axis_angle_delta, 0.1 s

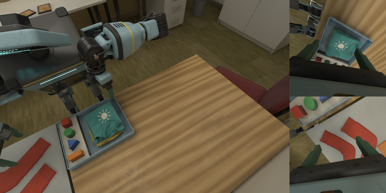R 440 -221 947, 1 1 -100, 97 -25 0, 97. L 367 155 946, 0 -8 -100, 97 24 -2, 99. Base. Camera 812 140 1456, -51 24 -83, 51 86 -6

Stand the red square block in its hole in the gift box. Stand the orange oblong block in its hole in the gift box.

right position: -1.4 -2.5 1.0; rotation: -0.08 0.22 -0.97 2.5; gripper: 10.1
left position: 0.7 4.2 1.0; rotation: 0.61 0.10 0.79 3.9; gripper: 10.3
base: 0.0 0.0 0.0
